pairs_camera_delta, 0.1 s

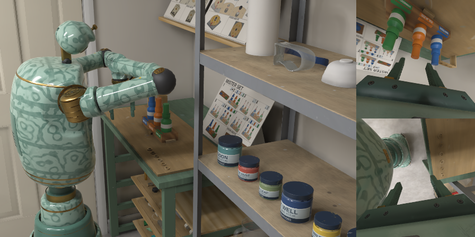R -227 -14 1878, 2 94 33, 93 -14 35, 74. L -142 -123 2186, 55 46 70, -67 -25 69, 55. Base. Camera 873, 0 -94 -35

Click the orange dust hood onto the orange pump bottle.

R: position x=+0 y=+0 z=+0 | L: position x=-11 y=-17 z=-16 rotation rx=-8.5 ry=-3.3 rz=+8.9 grip=+4 | base forward=+0 left=+0 turn_left=+0.0
